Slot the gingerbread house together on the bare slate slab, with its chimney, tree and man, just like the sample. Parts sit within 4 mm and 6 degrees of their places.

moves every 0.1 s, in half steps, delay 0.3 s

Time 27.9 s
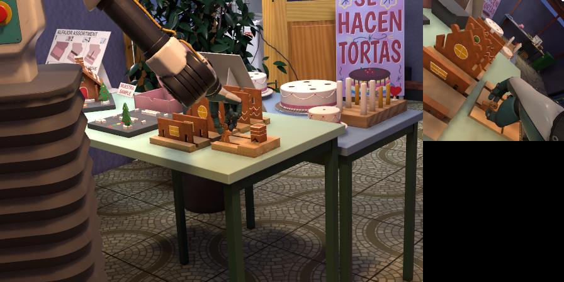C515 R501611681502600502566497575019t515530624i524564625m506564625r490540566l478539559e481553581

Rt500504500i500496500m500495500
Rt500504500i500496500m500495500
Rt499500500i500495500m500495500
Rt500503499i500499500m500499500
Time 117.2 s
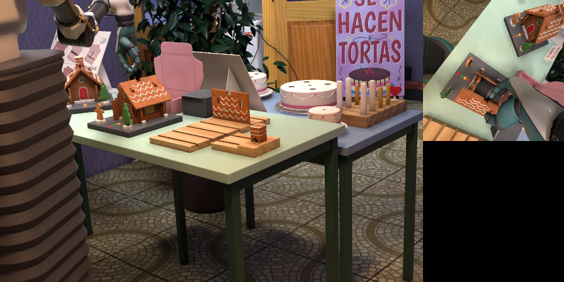C515 R430574772543577453451564560032t515523624i523570626m507570625r490540566l478539559e396535711

R569494465516532514500
R569494463516532514500
R569496463516532514500
R569496461516534514500
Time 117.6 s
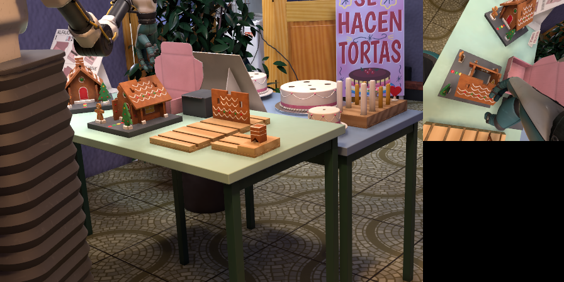C515 R444573764524586455461551577032t515523624i523570626m507570625r490540566l478539559e409542704

R569496461516532514500
R569496463518532514500
R569496463518532514500
R569496461518532516500
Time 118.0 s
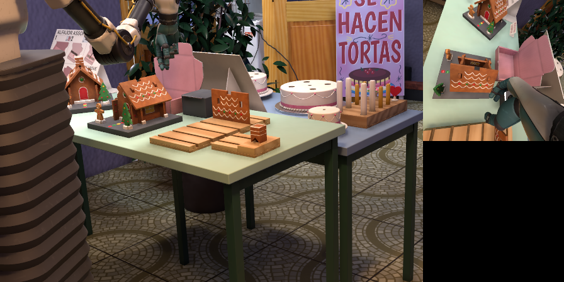C515 R458573757505592462476538589032t515523624i523570626m507570625r490540566l478539559e425547693

R567496461516532514500
R569496461516532514500
R567496461518532514500
R567496461518532514500
